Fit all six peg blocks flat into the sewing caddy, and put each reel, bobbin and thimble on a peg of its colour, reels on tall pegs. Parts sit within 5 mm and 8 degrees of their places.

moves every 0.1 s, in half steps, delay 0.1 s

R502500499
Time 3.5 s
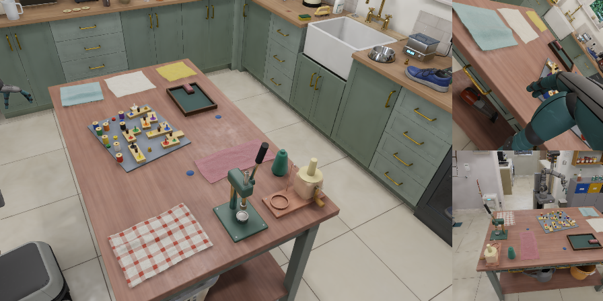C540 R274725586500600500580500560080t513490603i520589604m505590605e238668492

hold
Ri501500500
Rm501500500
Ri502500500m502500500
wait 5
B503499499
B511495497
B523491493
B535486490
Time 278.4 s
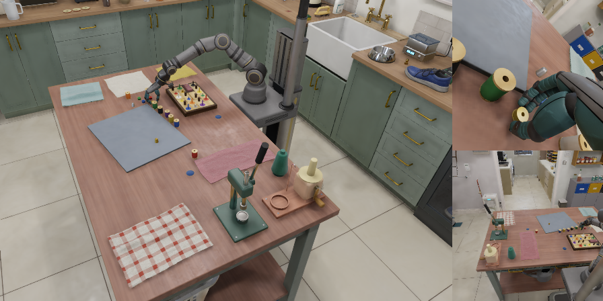C540 R410767664500600500404500471021t513522604i520556605m505556605e503693703

Rt500502500i500499500m500499500
Rt500506498i499497499m500498499
Rt500507498i499497499m500497499
hold
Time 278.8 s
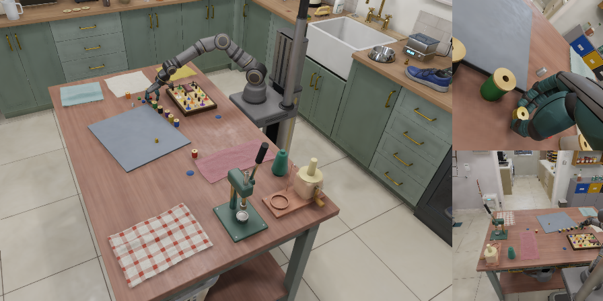C540 R410767664500600500404500471015t513526604i520553605m505554605e503693703

Rt500504499
hold
R498498501
R498490501
R502478499
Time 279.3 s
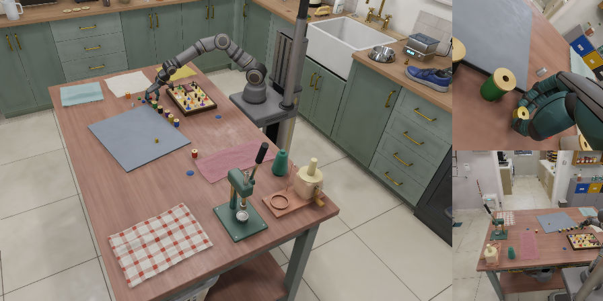C540 R410767664500600500404500471014t513526604i520553605m505553605e503693703

R514462498e517480510
R533454497
R560454494
R585460491
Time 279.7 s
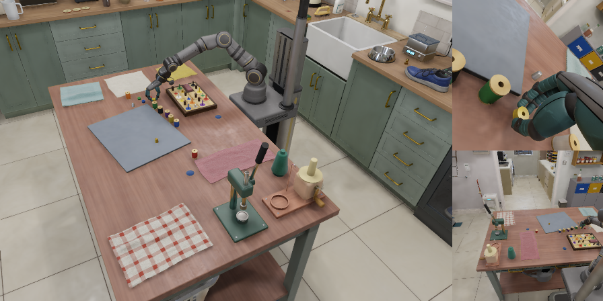C540 R413761664500600500404500471014t513526604i520553605m505553605e505690704

R600464491
R606470491
R608474490
R606478489500498500500
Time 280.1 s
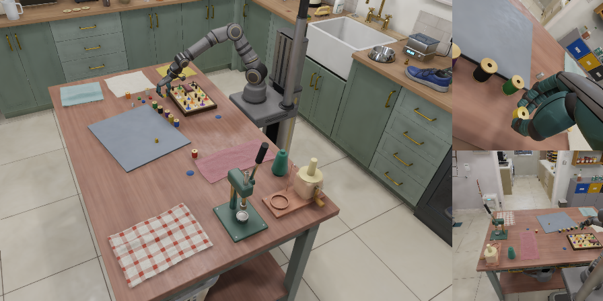C540 R429754663499600500404499471014t513526604i520552605m505553605e520678703

R594486491
R578500494
R548514495501500497500
R523520497
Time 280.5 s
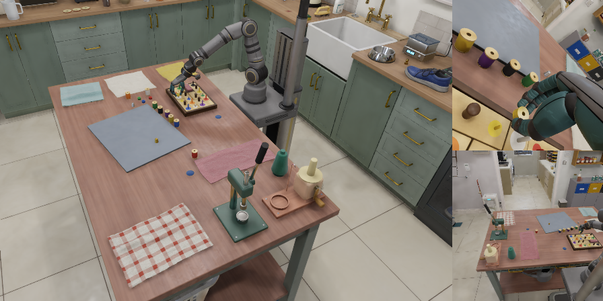C540 R447752661499600500404499470014t513526604i520552605m505553605e537670697

R506516498
hold
hold
hold
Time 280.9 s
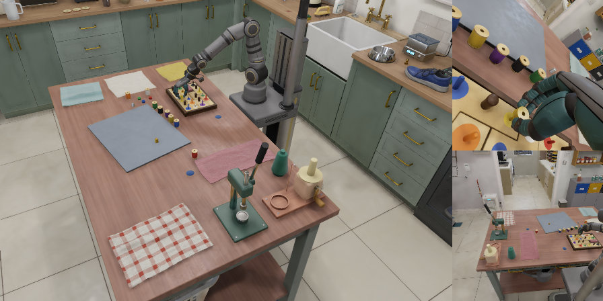C540 R450755661500600500405500470014t513526604i520552605m505553605e539670696

hold
R500502500499500503500
R501506502498500505500
R501508502
R500510500
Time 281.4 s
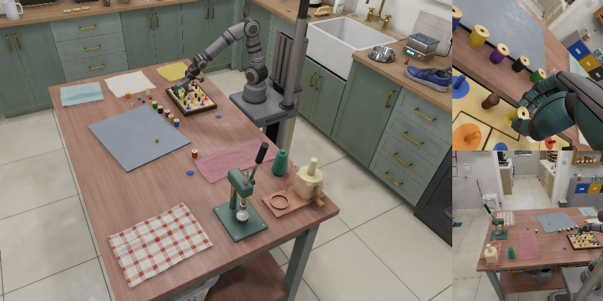C540 R451755661498600500405498470014t513526604i520552605m505553605e539670696

R497510499501500502500
R497512499
R498512501
R500512500
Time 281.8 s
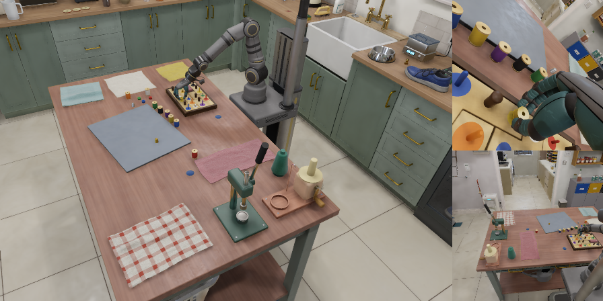C540 R450757661497600500405497470014t513526604i520552605m505553605e538670696

R500510500
R500510500
R500508500
hold
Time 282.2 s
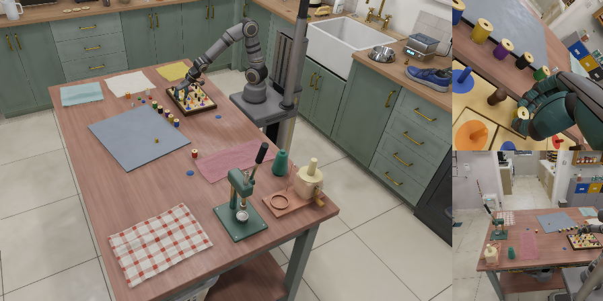C540 R451759661497600500405497470014t513526604i520552605m505553605e537670696

hold
hold
R498498501t500502500i500499500m500499500
Rt500501500i500500501m500499500
R498496501t500499500i500501500m500501500
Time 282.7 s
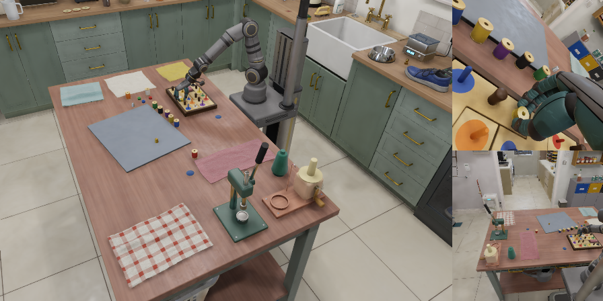C540 R451759661497600500405497470015t513526604i520553605m505554605e537670696

Rt500498500i500502500m500502500
Rt500498500i500503500m500503500
R498498501t500497500i500503500m500503500
R498490501t500497500i500504500m500504500
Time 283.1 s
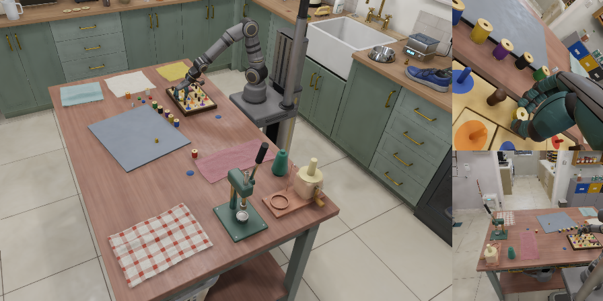C540 R450759661497600500405497470019t513524604i520555605m505556605e537670696

R496478502t500496500i500504500
R479464507500502500500
R456456514499504498500m500501500
R423462523499508498500t500498501m500501500
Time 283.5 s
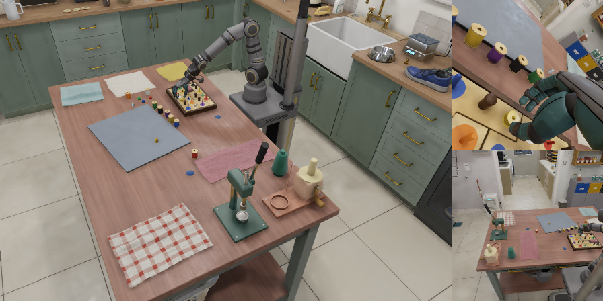C540 R448754662497600500404497471026t513520604i520559605m505559605e538670696

R400478531501512497500e422532541
R385492537501514497500e406544539
R381500541501514497500
R379502542499514498500
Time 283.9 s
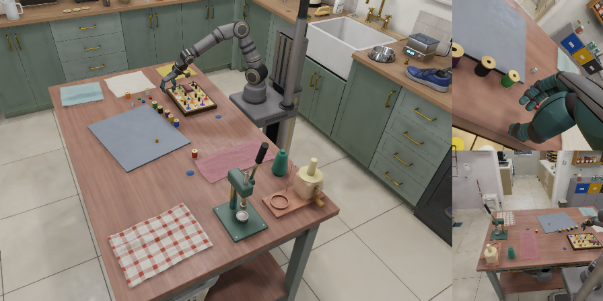C540 R430750667499600500402499478029t512518605i520560605m505560605e526675702

R382504538499514498500
R393508534500512500500
R412516528500510500500
R443524519
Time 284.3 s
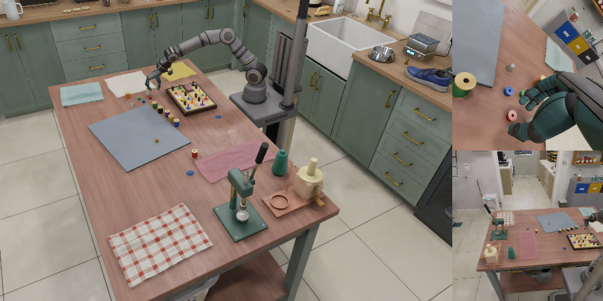C540 R410751674501600500401501486029t512518605i520560605m505560605e509686705

R472526510
R490518502501500502500
hold
hold
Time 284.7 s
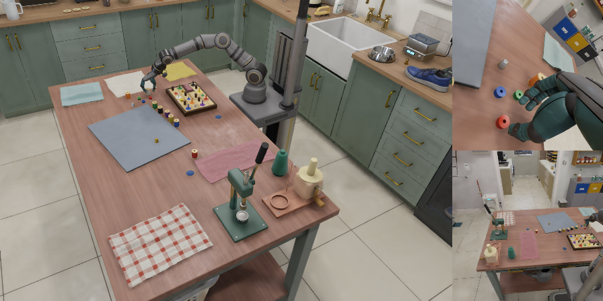C540 R404755676501600500401501488029t512518605i520560605m505560605e503693704

hold
R500506500
R500514500
R500526500
R500532500
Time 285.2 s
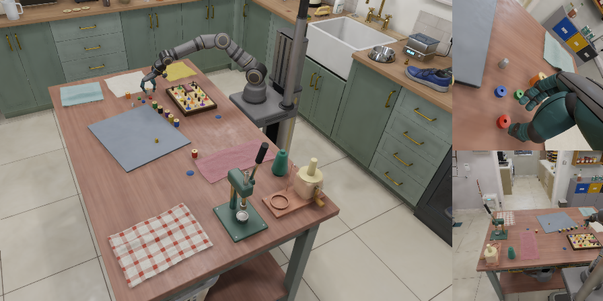C540 R404757676501600500401501488029t512518605i520560605m505560605e503693704

R500538500
R502538499
R501532497
R499522498
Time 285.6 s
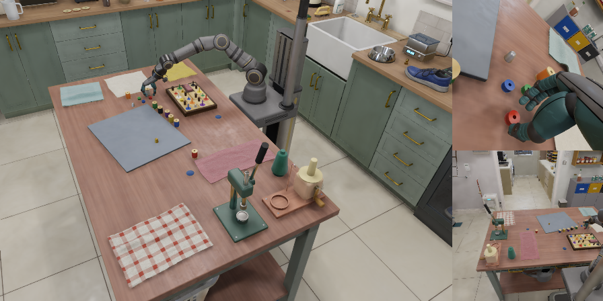C540 R404763676501600500401501488029t512518605i520560605m505560605e502694704

R500512500
hold
hold
hold
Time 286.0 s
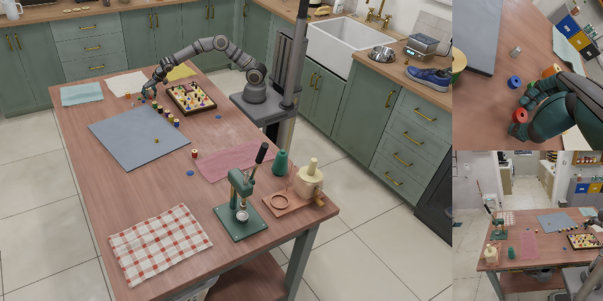C540 R404766675501600500401501488029t512518605i520560605m505560605e501695703

R500502500t500507500i500495500m500495500
R500504500
Ri500495500m500495500
Rt500502499i500499500m500499500
R498502501t501506498i500497499m500497499
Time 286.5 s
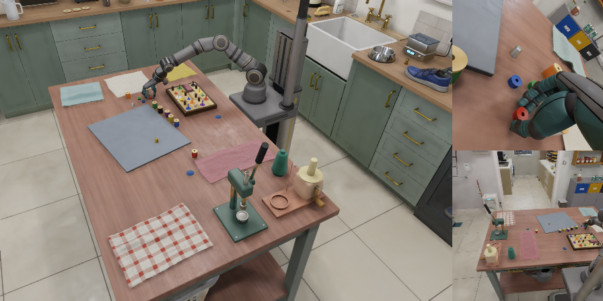C540 R404767675500600500401501488019t512524605i520555605m505556605e501695703

Rt501508498i500496499m500497499
hold
hold
Rt500505499m500497499
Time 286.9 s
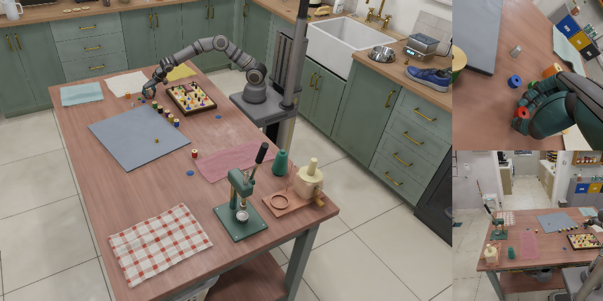C540 R404767675500600500401500488014t513527604i520554605m506554605e501695703

hold
hold
R500488500
R504474500
R520456502
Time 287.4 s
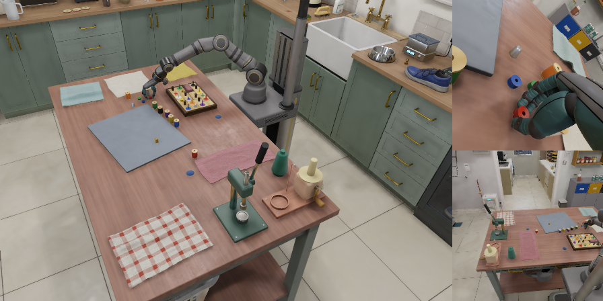C540 R404766675501600500401501488014t513527604i520553605m506554605e501695703

R543450504
R574450506t500503499m500498499
R600456511e587424512
R615462511500500500500t501504499e602424505
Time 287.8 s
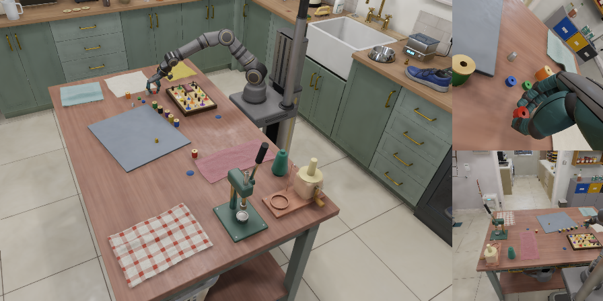C540 R413757676500600500401500488014t513527604i520553605m506554605e508687704

R618468512t501506499
R608478509m499497499
R593492509t501506498
R561508507
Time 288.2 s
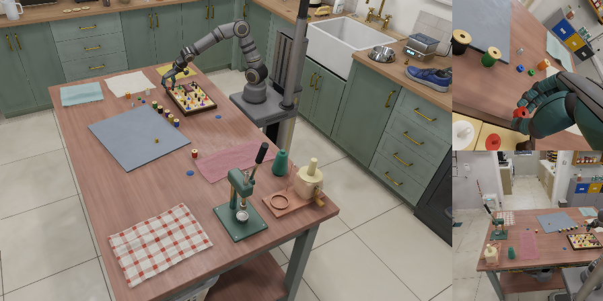C540 R434752679499600500401499488014t513527604i520553605m505554605e527674704

R532520504
R509516501t500505499m500498500
R502508499t500504500
R500502500
